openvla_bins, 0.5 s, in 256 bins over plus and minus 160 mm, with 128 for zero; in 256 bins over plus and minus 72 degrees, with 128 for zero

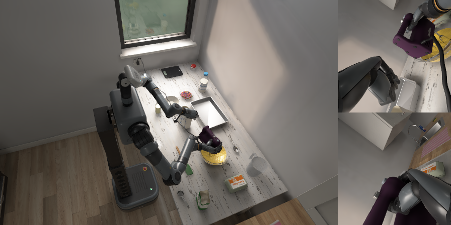R 368 220 1524, 79 -47 40, 61 68 -41, 27, tips 16 18 124, 25 63 123, 6 60 124, -16 81 121. L 205 48 1662, 36 31 88, -92 0 38, 0, tips 23 -43 81, 23 -47 124, 6 -44 75, -13 -41 67. Base. Camera 1552, 6 -62 -78

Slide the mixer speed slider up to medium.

130 130 127 128 128 128 33 128 128 128 128 128 128 128 128 128 128 128 128 128 128 128 128 128 128 0 128 128 128 128 128 128 128 128 128 128 128 128 128 128 128
